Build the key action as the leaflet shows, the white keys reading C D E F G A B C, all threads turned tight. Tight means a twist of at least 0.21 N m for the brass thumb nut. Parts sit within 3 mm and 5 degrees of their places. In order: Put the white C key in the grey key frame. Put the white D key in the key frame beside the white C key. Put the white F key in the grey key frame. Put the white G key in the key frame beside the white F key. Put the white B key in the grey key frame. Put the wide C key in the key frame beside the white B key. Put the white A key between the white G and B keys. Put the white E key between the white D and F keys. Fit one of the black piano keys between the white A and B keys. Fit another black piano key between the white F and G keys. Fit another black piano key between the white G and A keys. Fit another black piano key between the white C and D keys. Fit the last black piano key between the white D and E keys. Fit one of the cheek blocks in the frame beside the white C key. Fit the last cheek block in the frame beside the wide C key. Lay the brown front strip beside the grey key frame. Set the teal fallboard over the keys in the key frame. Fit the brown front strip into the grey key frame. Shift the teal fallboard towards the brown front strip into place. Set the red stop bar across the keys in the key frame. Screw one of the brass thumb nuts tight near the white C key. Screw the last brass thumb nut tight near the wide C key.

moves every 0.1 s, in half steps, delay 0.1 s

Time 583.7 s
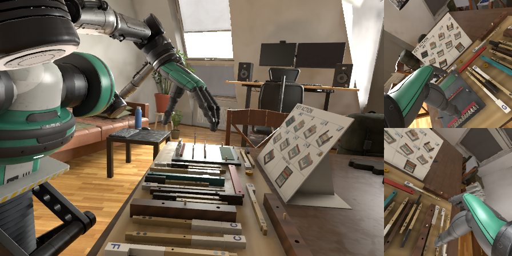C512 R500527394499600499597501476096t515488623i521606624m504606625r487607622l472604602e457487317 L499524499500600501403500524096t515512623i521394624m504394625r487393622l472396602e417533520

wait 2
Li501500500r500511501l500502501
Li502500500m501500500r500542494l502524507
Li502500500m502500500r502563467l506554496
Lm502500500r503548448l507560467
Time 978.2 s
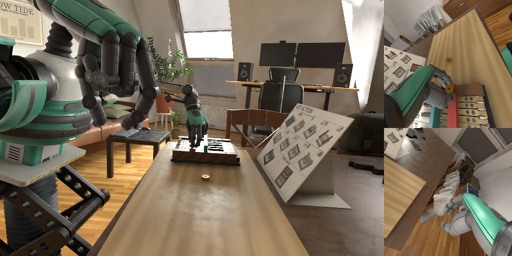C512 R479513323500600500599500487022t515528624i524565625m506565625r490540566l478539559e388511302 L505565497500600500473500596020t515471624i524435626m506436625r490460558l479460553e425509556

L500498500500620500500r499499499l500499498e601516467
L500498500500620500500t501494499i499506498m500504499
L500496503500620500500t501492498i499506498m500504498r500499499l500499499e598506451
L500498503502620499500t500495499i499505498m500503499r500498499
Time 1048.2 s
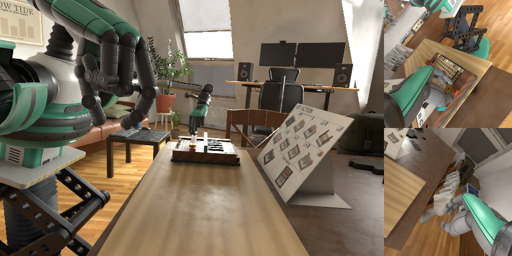C512 R479513323500600500599500487022t515528624i524565625m506565625r490540566l478539559e389512302 L506565552501600500548500588019t516470625i524437626m506435626r490458556l478458551e443508551

L502500499500580503500
L502500499500550503500
L502500499501524502500
hold
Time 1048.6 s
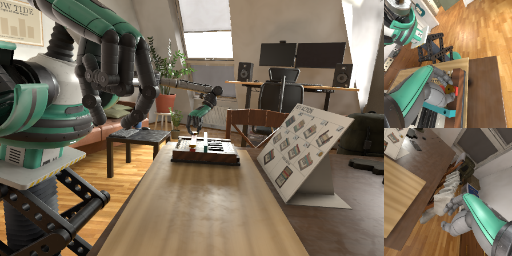C512 R479513323500600500599500487022t515528624i524565625m506565625r490540566l478539559e389512302 L507565552500600499587500550019t516470625i524437626m506435626r490457555l478458551e451506547

hold
L500500497501496502500t498490497i499505498m500505498
L500498497501488502500t499496499i500502499m500502499
L500498497501474502500t500501500i500499500m500499500
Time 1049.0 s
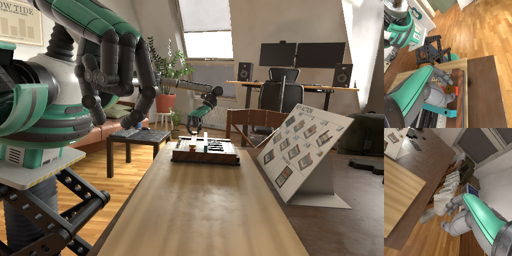C512 R479513323500600500599500487022t515528624i524565625m506565625r490540566l478539559e389512302 L507565552500600500588500548019t515470625i524437626m506435626r490457555l478458551e451506547

L500498497501456502500i500499500m500499500
L499498498503432500500t500501500i500498500m500499500e473502515
L498498501502412499500t500502500i500498500m500498500
L498498501502398499500t500504500i499495500m500496500
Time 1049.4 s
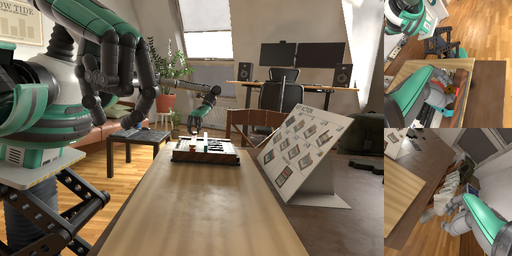C512 R479513323500600500599500487022t515528624i524565625m506565625r490540566l478539559e389512302 L507565552499600501570500571023t515472625i524435626m506434626r490457555l478458551e449507549

L497500503499392498500i499495500r500501502l500500503
L498498501499390498500i500497500m500499500r500502506l500501503
L498498501500390497500r500502504l501502506
L497498500500390497500i500501500r500502506l500501503e387544517
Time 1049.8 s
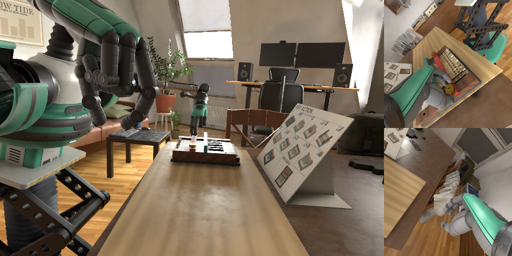C512 R479513323500600500599500487022t515528624i524565625m506565625r490540566l478539559e389512302 L507565552499600501505499600031t515476625i524429626m506430626r490458558l478459553e434511555

L497498500500388497500r500501505l500500503
L499498498500388497500r500500504l500500502
L499498498502388499500r500500502e407530494
L500500497502390499500
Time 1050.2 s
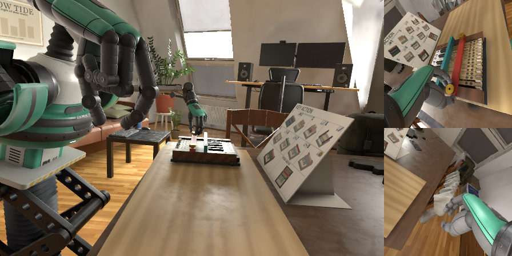C512 R479513323500600500599500487022t515528624i524565625m506565625r490540566l478539559e389512302 L507565552499600501434499575031t515476625i524430626m506430626r490460565l478460558e413518557

L500500497500390497500r500500501l501500501e435508490
L500500497500392497500
L500500497502394499500l500501501e477494498
L500498497503394500500l500501501
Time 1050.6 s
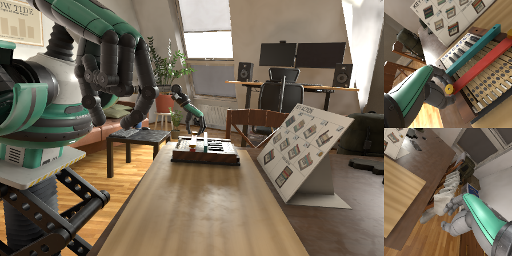C512 R479513323500600500599500487022t515528624i524565625m506565625r490540566l478539559e389512302 L506565552499600500400499509031t515476625i524430626m506430626r490460566l479460559e400520555

L500500500503392500500e526492509
L501498502504404499500
L501498502504422499500
L501500502503454500500
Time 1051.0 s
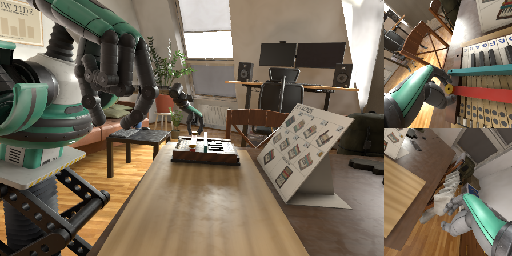C512 R479513323500600500599500487022t515528624i524565625m506565625r490540566l478539559e389512302 L506565552499600499419499442031t515476625i524430626m506430626r490460566l478461560e403518556

L500500500503480500500
hold
hold
hold
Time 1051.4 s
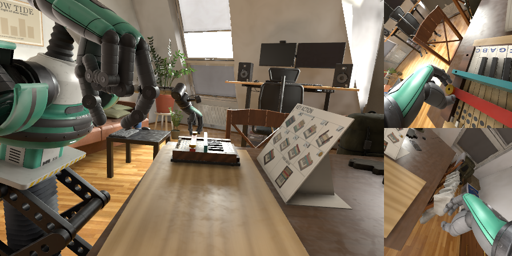C512 R479513323500600500599500487022t515528624i524565625m506565625r490540566l478539559e389512302 L507565552500600501433501426031t515476625i524430626m506430626r490460566l478461560e407517557

L500500500498506501500t500494500i500506500m500506500
L498500501498512501500
L498500501500526500500t500494500i500506500m500506500
L498500501500542500500t500499500i500502500m500503499e470510497
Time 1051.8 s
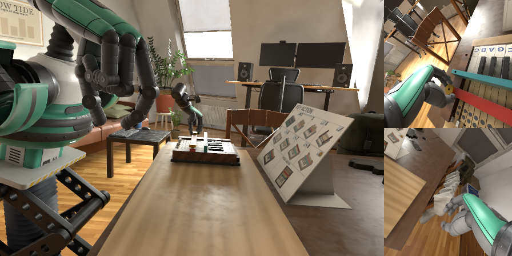C512 R479513323500600500599500487022t515528624i524565625m506565625r490540566l478539559e389512302 L507565552500600500430500429023t515472625i524435626m506434626r490460566l478461560e407517557

L497500500498566501500t500495498i499503499m500504498r500500499l500500499
L497500500497588500500t500491497i499505498m500506497r500500497l501500497e460516490
L498500501499600498500t500488496i499506498m500507497
L498498501499604498500t499490497r500500497l501499497e493510498
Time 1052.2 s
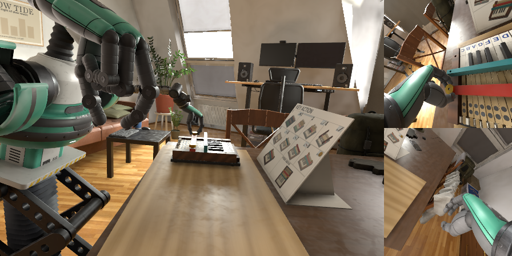C512 R479513323500600500599500487022t515528624i524565625m506565625r490540566l478539559e389512302 L506565552498600500407498463020t516470624i524436626m506435626r490460565l479461559e400519555

L500498503499606498500r500500497
L500498503499606498500r500500497l501500498
L500498503499608498500r500500497l500500498e558498508
L498498504497610500500
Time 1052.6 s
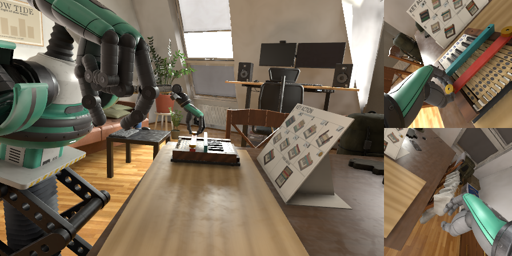C512 R479513323500600500599500487022t515528624i524565625m506565625r490540566l478539559e389512302 L506565552499600501406499534020t516470624i524436625m506435625r490460561l479460555e402520556

L500498503497612500500r500499497l500500498
L500498503498612501500
L500498503500612500500t498490498r500499498l500499498
L500498503500612500500
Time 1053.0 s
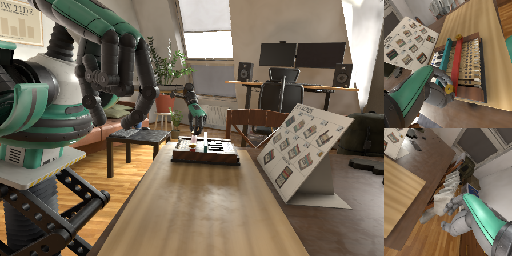C512 R479513323500600500599500487022t515528624i524565625m506565625r490540566l478539559e389512302 L506565552500600500455500589020t516470624i524436625m506435625r490459558l479460553e419516557

L501498502498612501500
L500500500500612503500r499499499l500499499e606468469
L500500500500612503500
L500498500501612502500
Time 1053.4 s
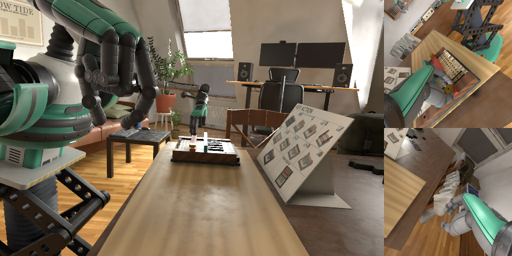C512 R479513323500600500599500487022t515528624i524565625m506565625r490540566l478539559e389512302 L507566552500600499530500595019t515470624i524436625m506435625r490459557l478459551e440509553

L500500500501600502500
L500500500501580502500e535482480
L500500500500550503500
Lt499491497m500506498r500499499
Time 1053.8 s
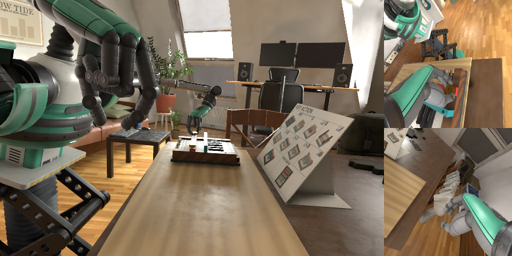C512 R479513323500600500599500487022t515528624i524565625m506565625r490540566l478539559e389512302 L507566552500600500583500556019t515470624i524437625m506435625r490458556l478458551e451506548

Lt499493498i500503499m500505499
Lr500499500
Lt499492498i499504499m500505498
Lt499493498i499503499
Lt499496499i500502500m500503499
L499498498502496499500t500499500i501500500m500501500
L499498498502486499500t500501500i500499500m500499500
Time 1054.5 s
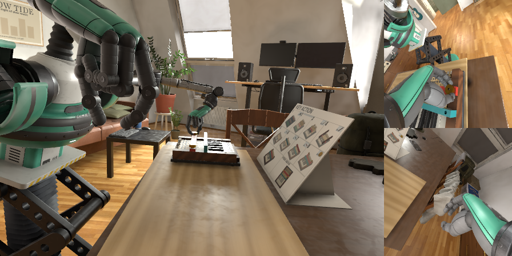C512 R479513323500600500599500487022t515528624i524565625m506565625r490540566l478539559e389512302 L507566552499600500588501548020t515471624i524436625m506435626r490457556l478458551e452505547

L498498501502470499500t500501500i500498500m500498500
L498498501500450500500t500502500i500497500m500498500
L498498501499426498500t500502500i500497500m500497500
L498498501500408497500t500503500i500497500m500497500
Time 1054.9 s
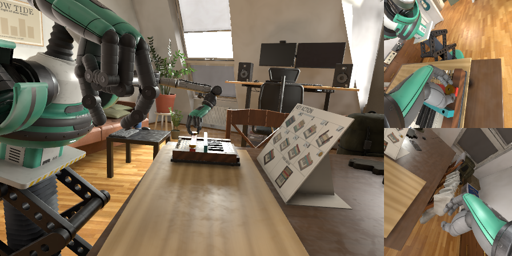C512 R479513323500600500599500487022t515528624i524565625m506565625r490540566l478539559e389512302 L507565552500600501577500564025t515473625i524434625m507433626r490457556l478458551e450506548

L498500501502396499500r500501502l500501502
L498498501499390498500i500498500r500502504l500501503
L498498501499388498500r500501503l501503504
L497498500499388498500m500500499r500501506l501501505e391542521
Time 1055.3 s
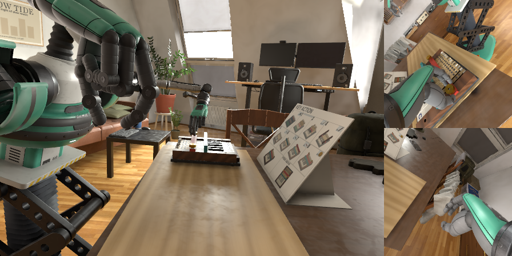C512 R479513323500600500599500487022t515528624i524565625m506565625r490540566l478539559e389512302 L507565552500600501519499598030t515476624i524431625m507430626r490458558l478459553e437509554

L499498498499390498500
L499498498499390496500r500501505l500500503
L499498498500390497500r500500502e397538497
L499498498500388497500r500500502l500500502
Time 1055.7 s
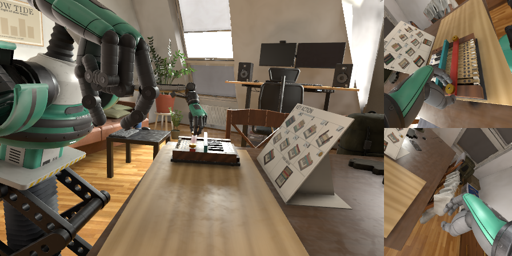C512 R479513323500600500599500487022t515528624i524565625m506565625r490540566l478539559e389512302 L506565552499600501446499584031t515476624i524430625m507430625r490460564l478461558e416517557

L502498496500388497500r500500501e421518489
L500500497500390497500
L500500497500392497500e458496494
L500500497502394499500
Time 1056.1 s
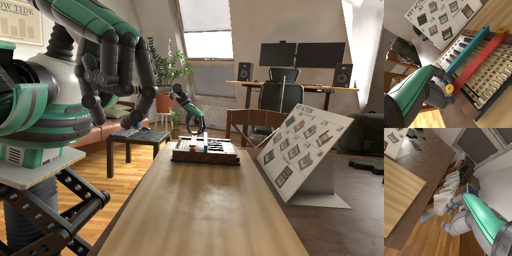C512 R479513323500600500599500487022t515528624i524565625m506565625r490540566l478539559e389512302 L506565552499600500403499522031t515476624i524430625m507430625r490460566l478461560e401521555

L500498497502396499500e508494503
L503498497502398499500
L503498500502410499500
L503500500503430500500
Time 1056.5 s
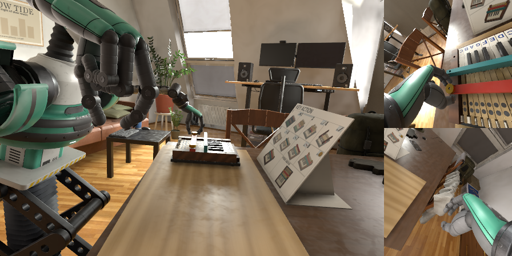C512 R479513323500600500599500487022t515528624i524565625m506565625r490540566l478539559e389512302 L506565552500600499412500452031t515476624i524430625m507430625r490460566l478461560e400519555

L500500500501460502500
hold
L498498501501498502500
hold
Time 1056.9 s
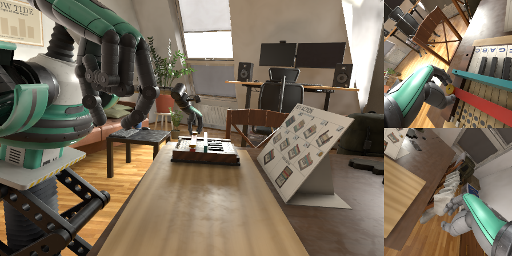C512 R479513323500600500599500487022t515528624i524565625m506565625r490540566l478539559e389512302 L506565552501600500432500426031t515476624i524430625m507430625r490460566l478461560e407517557

L500500500t500499500i499501500
L502500499500504500500t500495500i499505500m500504500
L502500499500508500500i500505500
L500500500500520500500t500495500i500505500m500504500e486510499
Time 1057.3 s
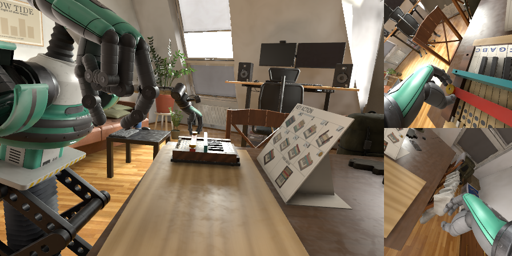C512 R479513323500600500599500487022t515528624i524565625m506565625r490540566l478539559e389512302 L507565552500600500432500427028t515474625i523432625m507431625r490460566l478461560e407517557

L498500501500534500500t500500499i500501500m500505500
L498500501500556500500t500499499i500502499m500501500
L499500498498580501500t500494498i500503499m500501499r500500499l501500499e461510495
L499500498500596500500t500489498i499505499m500503499r500500497l501500497
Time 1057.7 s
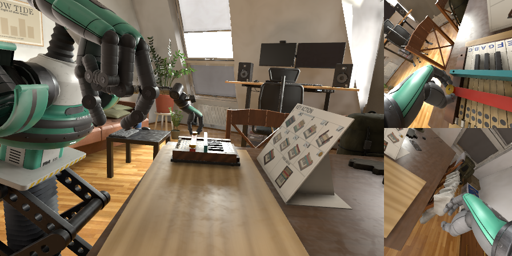C512 R479513323500600500599500487022t515528624i524565625m506565625r490540566l478539559e390512302 L507565552500600500417500444023t515473624i524435625m506435625r490460566l478461560e402518556

Re497500500 L498500501499600498500t500488498i499506499m500505498e485492498
L498500504499600498500r500500497l501500497
L501500504499602498500t499490497r500500497
L501500504499606498500t498491497i499506498r500500497l500500498
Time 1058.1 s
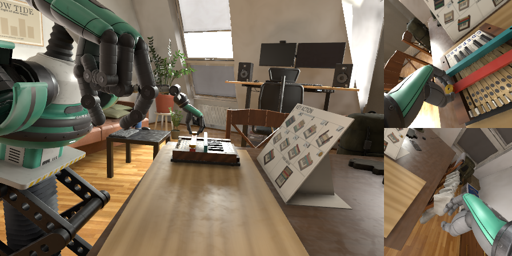C512 R479513323500600500599500487022t515528624i524565625m506565625r490540566l478539559e389512302 L506565552499600501400499508020t517470624i524436626m507434625r490460563l479461557e399518555

L501500504500610500500r500500497l500500498e570498508
L500500503500612500500
L501498502500612500500t495491497r500499497l500499498
L501498502498612501500
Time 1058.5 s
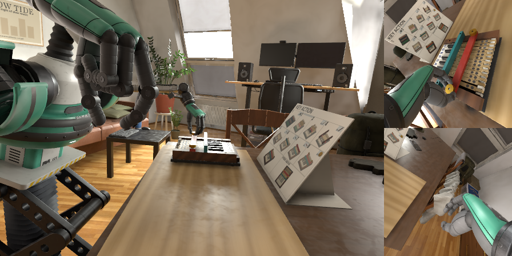C512 R479513323500600500599500487022t515528624i524565625m506565625r490540566l478539559e389512302 L506565552500600501432499573020t519470624i524435625m506435625r490460560l479461554e411517557

L500500500500612503500t493491498i499508498l500499498
L499500498500602503500m500503499r500499498
L500498500500482500500
hold
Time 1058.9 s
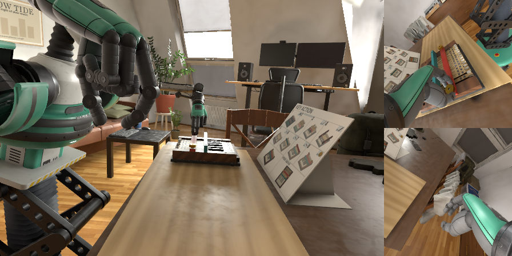C512 R479513323500600500599500487022t515528624i524565625m506565625r490540566l478539559e389512302 L506565552500600500500500600019t518470624i524436625m506435625r490459557l478459552e431512555

Lt493490497i500505499r499498499l500499499
Lt498492497m500508497
hold
L506498500502500499500t499489497i498506498m500508497r500500501
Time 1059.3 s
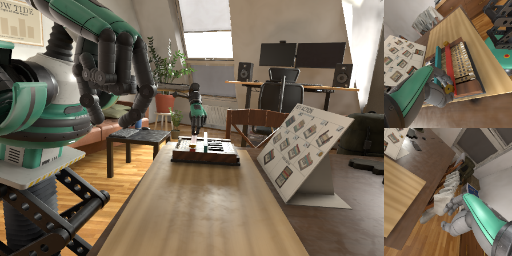C512 R479513323500600500599499487022t515528624i524565625m506565625r490540566l478539559e389512302 L506565552500600500475500597019t514469624i525436625m506433625r490457556l478458551e425513556

L504498502500508497500t500478492i498511496m499512495l501500501
L506500500499516498500t501472489i497514495m499515494
L506500500500528500500
L507500499500538500500t500472489i497515495m499515494r500500499
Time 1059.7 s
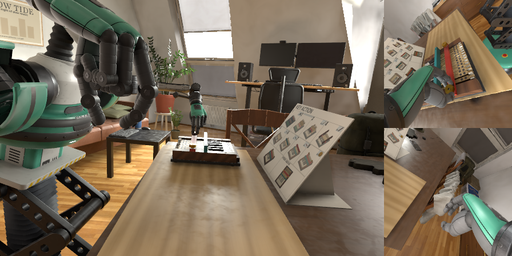C512 R479513323500600500599500487022t515528624i524565625m506565625r490540566l478539559e389512302 L506565552500600500481500598018t515469624i524437625m506435625r490457557l478458551e426513556

L507500499502544499500l500500499
L507500499502544499500
L506500500500544500500
L506500500501542502500t494472488
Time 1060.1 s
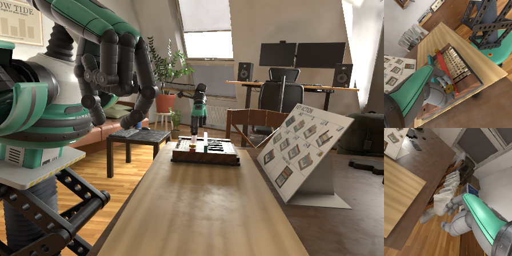C512 R479513323500600500599500487022t515528624i524565625m506565625r490540566l478539559e389512302 L507565552501600500508500600017t520468624i524436626m506437624r490457556l478458551e434511555

L504500499501534502500t492473489i498517494
L504500499502522499500
L503500500502516499500
L503500500502516499500t490473488
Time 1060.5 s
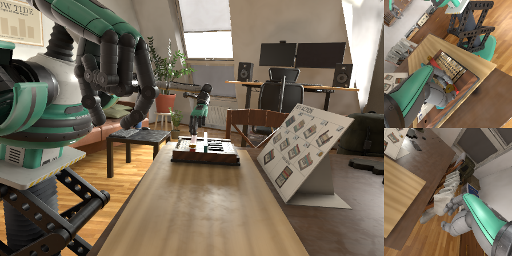C512 R479513323500600500599500487022t515528624i524565625m506565625r490540566l478539559e389512302 L507565552500600500531500595017t521468624i525436626m505437624r490457556l478458551e440510553

L504500499500516500500
L504500499500516500500
L504500499502516499500t489473488i496516494
L504500499503516500500
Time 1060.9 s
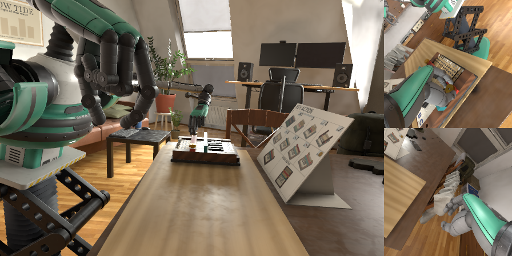C512 R479513323500600500599500487022t515528624i524565625m506565625r490540566l478539559e389512302 L507565552500600499540501592016t521467624i526437626m505436625r490457556l478458551e442510552

L504500499503516500500t488474489
L504500499500516500500e516490494
L504500499500516500500t486474488
L504500499502516499500
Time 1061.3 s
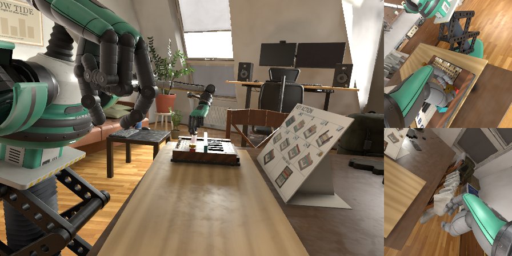C512 R479513323500600500599500487022t515528624i524565625m506565625r490540566l478539559e389512302 L507565552500600499549500587016t521467624i525437625m504436625r490457556l478458551e444509551

L504500499502516499500
L506500498502516499500
L506500498503516500500
L500500500500494500500
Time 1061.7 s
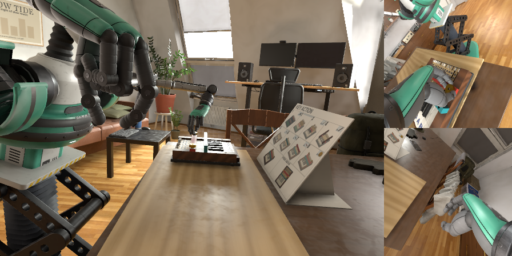C512 R479513323500600500599500487022t515528624i524565625m506565625r490540566l478539559e389512302 L507565552500600499558500582016t520467624i525436625m504436625r490457556l478458551e446509550

hold
hold
Lt488475489m502516493
hold
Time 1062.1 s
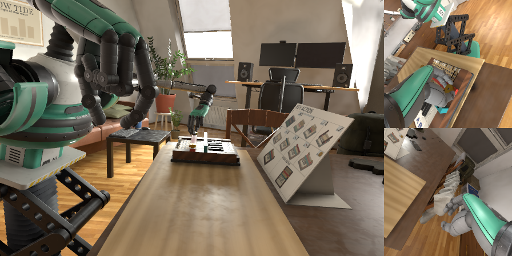C512 R479513323500600500599500487022t515528624i524565625m506565625r490540566l478539559e389512302 L507565552500600499555501584016t518467624i525437625m504435625r490457556l478458551e445509550

Lt495487496i498508498m501508497
Lt500499500i499500500m499500500
Lt499500500i500499500m499499500
Lt499501500i500499500m499498500
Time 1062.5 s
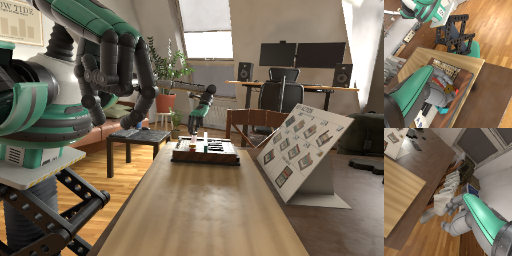C512 R479513323500600500599500487022t515528624i524565625m506565625r490540566l478539559e389512302 L507565552500600499555501584018t520469624i525436626m505435625r490457556l478458551e445509550

Lt498502500i500499500m499498500
Li500498500m500498500
Lt497510500i499491500m501492500r500500503l500501503
Lt496512500i499490499r500501504
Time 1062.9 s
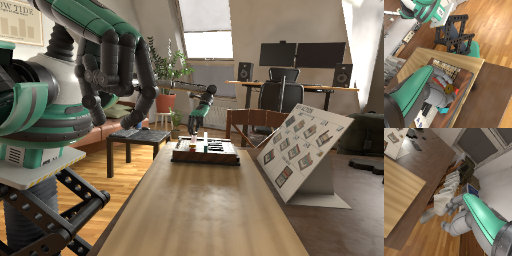C512 R479513323500600500599500487022t515528624i524565625m506565625r490540566l478539559e389512302 L507565552500600499555501583025t519471624i525433626m504431625r490457556l478458551e446509550

Lt497509500i499494500m501496500r500502507l501502506
Lt498503500l500501504
Li500501500m501500500r500499503l500500503
Lt500499500m501500500r500500502l500500502
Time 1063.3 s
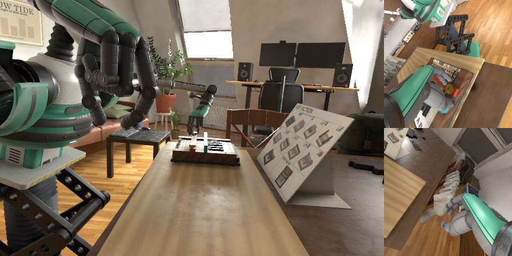C512 R479513323500600500599500487022t515528624i524565625m506565625r490540566l478539559e389512302 L507565552500600499555500583041t515482624i524425626m506425625r490459563l478460557e446509550

L500498500r500500502
Lr500501502
Ll501500501
hold
L500488500
L500468500
L500450500
